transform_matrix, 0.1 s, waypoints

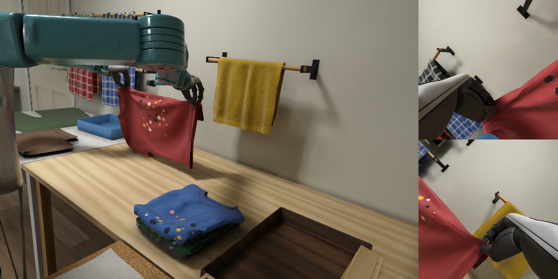R 669 -203 294, 52 11 -85, 83 18 53, 0, tips 16 43 122, 21 56 125, 4 56 124. L 665 208 293, 52 11 -85, -83 -18 -53, 0, tips 15 -41 123, 21 -55 124, 5 -55 124. Base. Camera -101 -885 462, 76 59 -28, 63 -77 8
right matrix: -0.216 0.827 0.518 0.669 0.976 0.184 0.113 -0.203 -0.002 0.530 -0.848 0.294; gripper: 0.000; thumb: 0.016 0.043 0.122; index: 0.021 0.056 0.125; middle: 0.004 0.056 0.124
left matrix: 0.211 -0.829 0.518 0.665 -0.978 -0.179 0.110 0.208 0.001 -0.530 -0.848 0.293; gripper: 0.000; thumb: 0.015 -0.041 0.123; index: 0.021 -0.055 0.124; middle: 0.005 -0.055 0.124
base: 0.000 0.000 0.000

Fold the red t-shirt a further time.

right matrix: -0.217 0.831 0.513 0.628 0.976 0.184 0.113 -0.203 0.000 0.525 -0.851 0.256; thumb: 0.017 0.054 0.117; index: 0.021 0.047 0.121; middle: 0.004 0.056 0.123
left matrix: 0.213 -0.822 0.527 0.623 -0.977 -0.179 0.116 0.209 -0.001 -0.540 -0.842 0.256; thumb: 0.017 -0.053 0.118; index: 0.020 -0.045 0.120; middle: 0.005 -0.051 0.122
